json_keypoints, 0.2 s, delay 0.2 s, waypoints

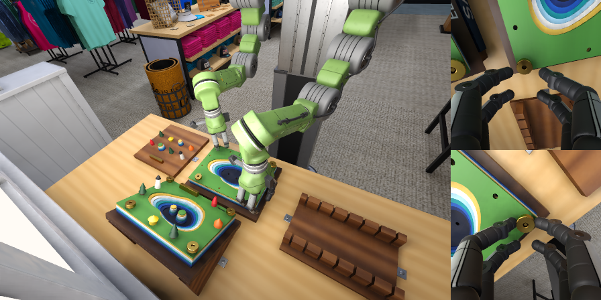R 422 -144 66, -5 5 -100, -71 -71 0, 21, tips 19 -19 147, 18 19 147, -18 16 146, -18 -16 146. L 590 102 89, 1 7 -100, -98 21 0, 34, tips 19 25 146, 18 -25 146, -18 -25 147, -18 25 147. Base. Camera 873 235 622, -55 -44 -71, -54 83 -10
{"right": {"points": [427.7, -150.2, 185.9, 436.4, -129.6, 66.2, 407.1, -158.9, 66.2], "thumb": [18.8, -18.6, 146.7], "index": [18.4, 18.8, 146.7], "middle": [-18.4, 15.9, 146.1], "ring": [-18.4, -15.9, 146.2]}, "left": {"points": [588.1, 94.2, 208.9, 563.4, 107.7, 89.2, 615.9, 96.2, 89.1], "thumb": [18.9, 24.5, 146.2], "index": [18.4, -25.2, 146.5], "middle": [-18.4, -24.7, 146.7], "ring": [-18.4, 24.7, 146.6]}, "base": [0.0, 0.0, 0.000]}

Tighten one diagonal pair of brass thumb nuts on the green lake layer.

{"right": {"points": [427.4, -150.5, 184.4, 431.5, -135.4, 64.7, 411.9, -153.1, 64.7], "thumb": [18.8, -15.7, 145.7], "index": [18.4, 14.3, 145.2], "middle": [-18.4, 13.4, 145.6], "ring": [-18.4, -13.3, 145.6]}, "left": {"points": [588.2, 94.2, 208.8, 563.6, 107.6, 89.1, 616.0, 96.1, 89.1], "thumb": [19.0, 25.0, 146.2], "index": [18.4, -25.7, 146.4], "middle": [-18.4, -23.3, 145.8], "ring": [-18.4, 24.2, 146.1]}, "base": [-0.1, -0.4, 0.000]}
